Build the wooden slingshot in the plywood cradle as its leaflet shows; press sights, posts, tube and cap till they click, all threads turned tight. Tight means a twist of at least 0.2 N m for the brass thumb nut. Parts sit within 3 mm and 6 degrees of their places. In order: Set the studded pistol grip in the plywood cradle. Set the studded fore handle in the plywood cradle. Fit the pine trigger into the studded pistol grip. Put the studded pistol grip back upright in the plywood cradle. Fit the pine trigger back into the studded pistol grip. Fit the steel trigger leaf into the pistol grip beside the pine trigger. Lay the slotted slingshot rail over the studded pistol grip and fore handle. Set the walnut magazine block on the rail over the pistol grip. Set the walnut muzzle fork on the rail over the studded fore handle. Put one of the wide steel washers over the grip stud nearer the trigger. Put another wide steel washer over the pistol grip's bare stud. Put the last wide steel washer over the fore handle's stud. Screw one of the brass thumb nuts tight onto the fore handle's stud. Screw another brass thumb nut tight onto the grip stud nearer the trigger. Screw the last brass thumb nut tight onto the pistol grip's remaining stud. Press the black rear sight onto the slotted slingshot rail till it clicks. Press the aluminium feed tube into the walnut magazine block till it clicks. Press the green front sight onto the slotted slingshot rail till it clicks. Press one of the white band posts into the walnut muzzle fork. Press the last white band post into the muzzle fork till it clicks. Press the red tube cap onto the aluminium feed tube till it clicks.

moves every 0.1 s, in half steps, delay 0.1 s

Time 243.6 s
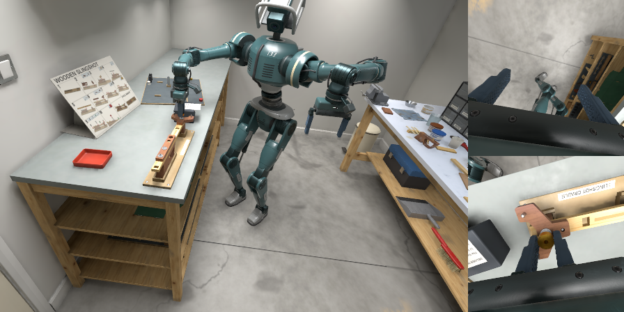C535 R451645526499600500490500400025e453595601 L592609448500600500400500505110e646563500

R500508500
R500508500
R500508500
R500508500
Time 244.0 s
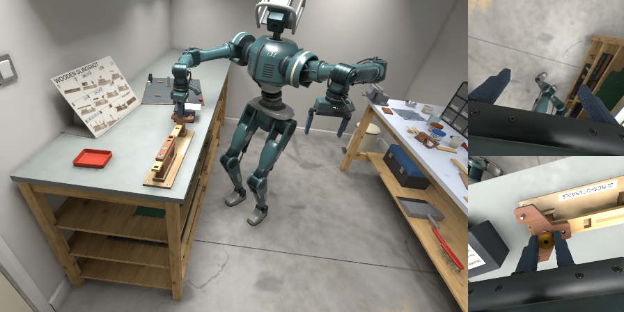C535 R451647526500600500490500400025e453596601 L592609448500600500400500505110e646563500

R500500500
hold
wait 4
R500500500500546500500
R500500500500592500500
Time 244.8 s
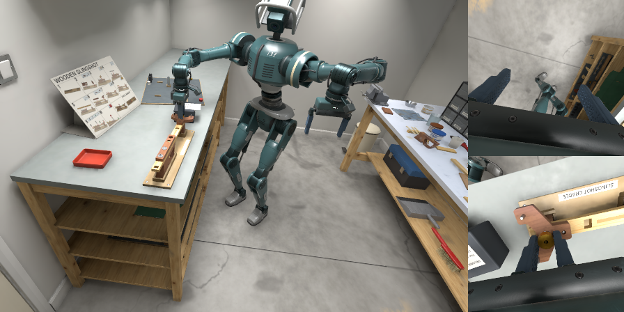C535 R451646526500600500488500401025e453596601 L592609448500600500400500505110e646563500

R500500500502614499500
R498500501502614499500
R498500501500614500500
R498500501500614500500
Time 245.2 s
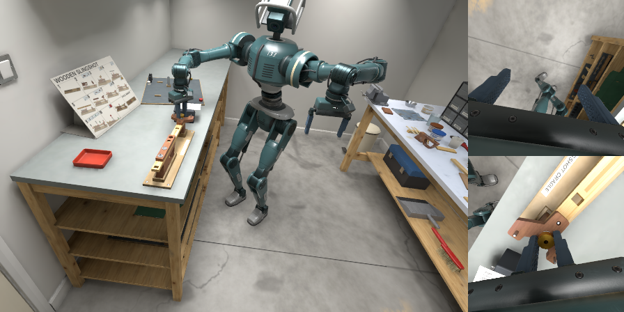C535 R451647526500600500419500441025e454598601 L592609448500600500400500505110e646563500

R500500500500614500500
R500500500500614500500
R500500500502614499500
R500500500502616499500e506516499
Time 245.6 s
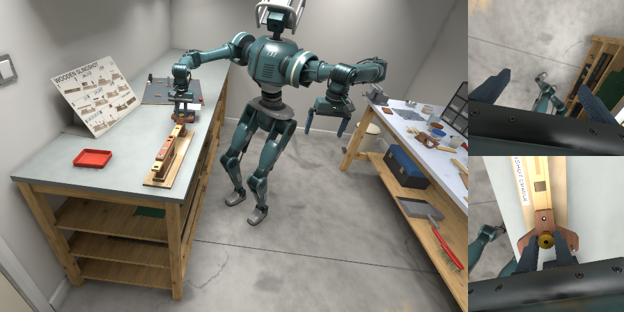C535 R451647526500600500402500520025e454599600 L592609448500600500400500505110e646563500

R500500500500614500500
R500500500500614500500
R500500500500614500500
R500500500500614500500
